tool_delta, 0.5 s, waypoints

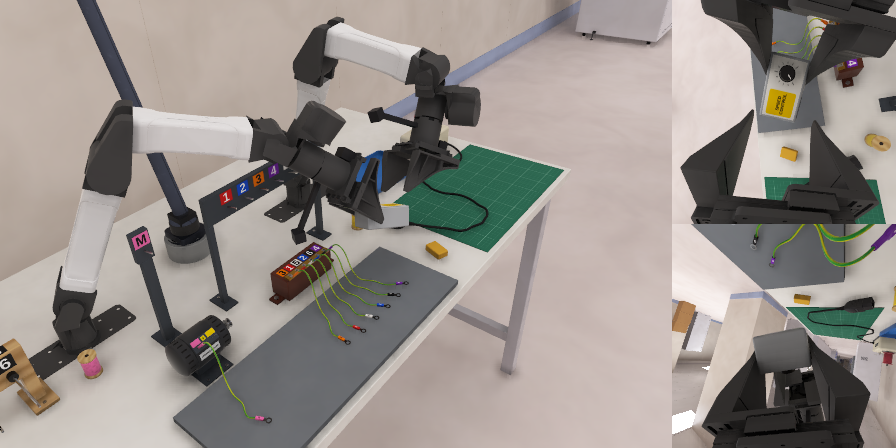R 40 561 846, 78 60 17, -46 37 81, 56. L 92 527 902, -25 77 -59, -49 43 76, 75. Camera 1514, -3 56 83, 100 5 0

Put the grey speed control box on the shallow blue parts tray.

R500500500500500500490 L502494552495503501500
